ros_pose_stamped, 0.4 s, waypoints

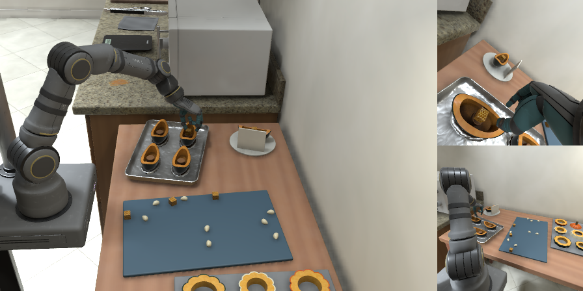R 478 265 939, 0 0 -100, 94 -34 0, 15, tips 13 20 104, 13 58 105, 6 36 60. Base. Camera 412 -975 1746, 10 81 -58, 99 -9 5
pose: {position: {x: 0.4780, y: 0.2653, z: 0.9386}, orientation: {x: 0.820, y: 0.572, z: -0.001, w: 0.001}}
gripper: {position: 0.0148}
thumb: {thumb_x: 0.0130, thumb_y: 0.0196, thumb_z: 0.1043}
index: {index_x: 0.0131, index_y: 0.0582, index_z: 0.1053}
middle: {middle_x: 0.0057, middle_y: 0.0358, middle_z: 0.0595}
base: {forward: 0.0000, left: 0.0000, turn_left: 0.000}

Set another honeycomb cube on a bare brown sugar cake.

pose: {position: {x: 0.5010, y: 0.1445, z: 0.9409}, orientation: {x: 0.940, y: 0.341, z: 0.001, w: 0.000}}
gripper: {position: 0.0169}
thumb: {thumb_x: 0.0131, thumb_y: 0.0187, thumb_z: 0.1044}
index: {index_x: 0.0131, index_y: 0.0595, index_z: 0.1053}
middle: {middle_x: 0.0057, middle_y: 0.0363, middle_z: 0.0615}
base: {forward: -0.0001, left: -0.0001, turn_left: 0.000}
